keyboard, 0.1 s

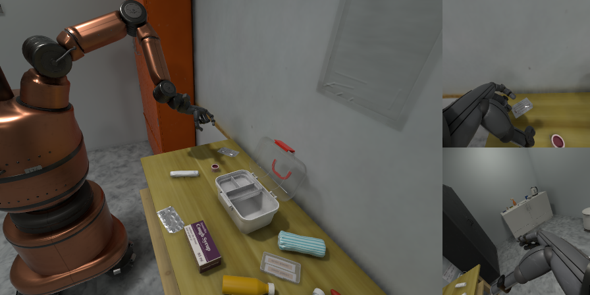R -517 229 287, 93 29 -24, -28 11 -95, 81, tips 13 -10 103, 18 89 104, 3 90 105, -11 90 102. L -40 430 829, 48 77 -43, -62 -5 -79, 41, tips 13 -3 98, 13 -76 99, 5 -37 62, -8 -34 55. Camera 589, 2 54 84, 100 -3 0

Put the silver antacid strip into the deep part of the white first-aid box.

L> d11 f19 w12 i1 q1 x1
